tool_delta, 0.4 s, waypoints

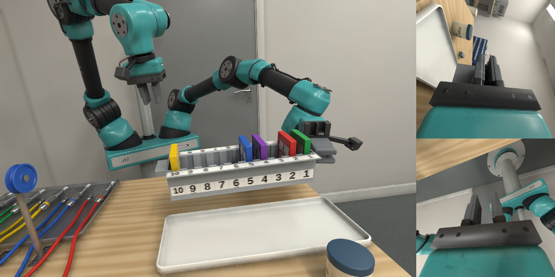R -162 32 612, 3 97 25, -100 2 7, 22. L 214 160 396, -17 12 -98, 2 -99 -12, 8. Camera 291, -2 26 97, 100 9 0

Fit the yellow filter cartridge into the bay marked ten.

R501500500500500500500 L522468546505508497492
